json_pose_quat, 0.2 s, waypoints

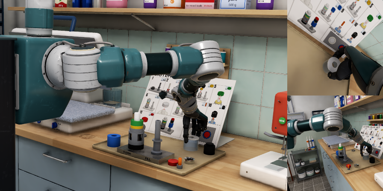R 677 -132 52, 1 0 -100, 100 4 1, 55, tips 15 9 125, 24 78 125, 6 79 126, -10 40 67, -22 39 60. Base. Camera -618 -881 469, 78 60 -17, 61 -79 4
{"arm": {"position": [0.677, -0.132, 0.052], "rotation": [0.004, 0.692, 0.722, 0.004], "gripper": 0.055, "thumb": [0.015, 0.009, 0.125], "index": [0.024, 0.078, 0.125], "middle": [0.006, 0.079, 0.126], "ring": [-0.010, 0.040, 0.067], "little": [-0.022, 0.039, 0.060]}, "base": [0.000, 0.000, 0.000]}

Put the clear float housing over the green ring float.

{"arm": {"gripper": 0.038, "thumb": [0.016, 0.022, 0.123], "index": [0.023, 0.074, 0.125], "middle": [0.006, 0.075, 0.124], "ring": [-0.010, 0.040, 0.064], "little": [-0.021, 0.039, 0.058]}}
